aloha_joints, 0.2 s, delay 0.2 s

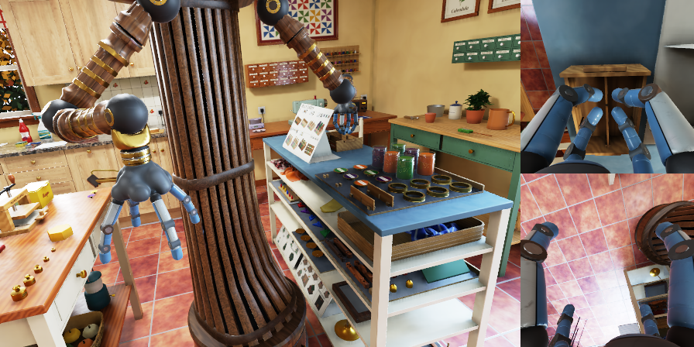R joints -62 -48 69 122 45 -98 -81, 376 -506 155, 0 0 -100, 0 100 0, 195, tips 0 -110 179, 109 0 179, 0 109 179, -109 0 179. L joints 46 38 76 88 -37 -96 -19, 36 833 106, 0 1 -100, 25 -97 -1, 30, tips 0 24 179, 24 0 179, 0 -25 179, -25 0 179. Torso joints 643. Base. Camera 1030 -732 505, -71 62 -33, 68 73 -9
[0.805, 0.663, 1.331, 1.536, -0.644, -1.682, -0.338, 0.15, 0.000, 0.024, 0.179, 0.024, 0.000, 0.179, 0.000, -0.025, 0.179, -0.025, 0.000, 0.179, -1.086, -0.845, 1.208, 2.137, 0.784, -1.704, -1.405, 1.00, 0.000, -0.110, 0.179, 0.109, 0.000, 0.179, 0.000, 0.109, 0.179, -0.109, 0.000, 0.179, 0.643, 0.000, 0.000, 0.000]

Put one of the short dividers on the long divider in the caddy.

[0.471, 0.608, 1.453, 1.738, -0.620, -1.777, -0.216, 0.15, 0.000, 0.024, 0.179, 0.024, 0.000, 0.179, 0.000, -0.024, 0.179, -0.024, 0.000, 0.179, -1.084, -0.846, 1.207, 2.139, 0.785, -1.704, -1.406, 1.00, 0.000, -0.110, 0.179, 0.109, 0.000, 0.179, 0.000, 0.109, 0.179, -0.109, 0.000, 0.179, 0.642, 0.000, 0.000, 0.000]
